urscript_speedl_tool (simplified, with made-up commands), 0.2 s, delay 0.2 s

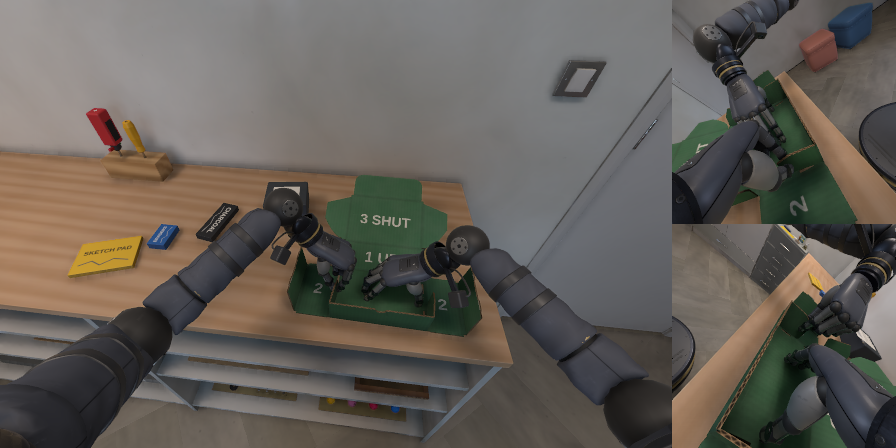R 129 606 369, -2 100 2, -99 -3 17, 96, tips 15 -10 123, 21 104 125, 6 107 125, -13 107 121, -28 104 102. L 1 571 379, -1 99 -10, -99 0 13, 0, tips 15 -40 124, 17 -52 125, 7 -45 63, -10 -42 56, -22 -42 51. Base. Camera 621, 0 70 71, 100 0 0

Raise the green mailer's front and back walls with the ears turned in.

right: speedl(in_tool([0.005, 0.002, -0.206, 0.02, 0.00, -0.05]), a=5)
right: rq_move(1)
right: set_thumb([0.000, 0.000, 0.000])
right: set_index([0.000, 0.000, 0.000])
right: set_middle([-0.009, -0.002, 0.003])
right: set_ring([0.000, 0.000, 0.000])
right: set_little([0.000, 0.000, 0.000])
left: speedl(in_tool([0.000, 0.000, 0.000, 0.00, 0.00, 0.00]), a=5)
left: rq_move(255)
left: set_thumb([0.000, 0.000, 0.000])
left: set_index([0.000, 0.000, 0.000])
left: set_middle([0.000, 0.000, 0.000])
left: set_ring([0.000, 0.000, 0.000])
left: set_little([0.000, 0.000, 0.000])
set_base([0.000, 0.000, 0.00])
